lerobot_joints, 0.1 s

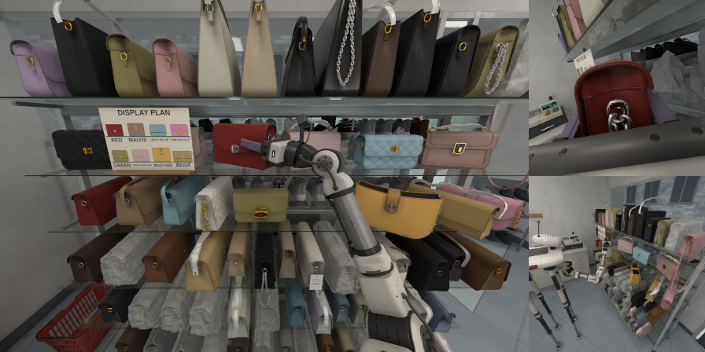R joints 48 80 -33 99 -77 49 -9, 791 33 1439, 56 81 16, 83 -56 -1, 66. Torso joints 659. Base. Head 0 17. Camera 264 0 1496, 96 0 -30, 0 -100 0
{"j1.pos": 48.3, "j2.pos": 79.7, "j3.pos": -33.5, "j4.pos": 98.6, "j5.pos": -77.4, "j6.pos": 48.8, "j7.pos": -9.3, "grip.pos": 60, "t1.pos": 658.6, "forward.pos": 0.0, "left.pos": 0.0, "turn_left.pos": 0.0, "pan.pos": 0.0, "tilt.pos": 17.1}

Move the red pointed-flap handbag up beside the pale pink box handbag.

{"j1.pos": 44.8, "j2.pos": 81.0, "j3.pos": -35.1, "j4.pos": 92.7, "j5.pos": -78.7, "j6.pos": 47.2, "j7.pos": -12.6, "grip.pos": 51, "t1.pos": 658.6, "forward.pos": 0.0, "left.pos": -0.2, "turn_left.pos": 0.0, "pan.pos": 0.0, "tilt.pos": 17.1}
